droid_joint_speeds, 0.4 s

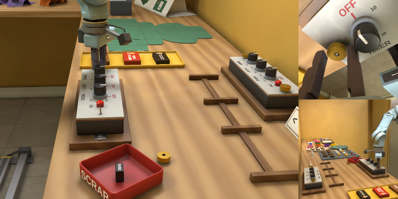R joints 16 37 44 101 -48 65 -130, 553 124 81, 0 0 -100, -45 -89 0, 31. Torso joints 432. Camera 571 -777 398, 12 90 -42, 99 -12 3

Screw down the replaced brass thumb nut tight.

[-0.09, -0.03, -0.11, -0.01, 0.09, -0.03, 0.46, 0.74, 0.000]
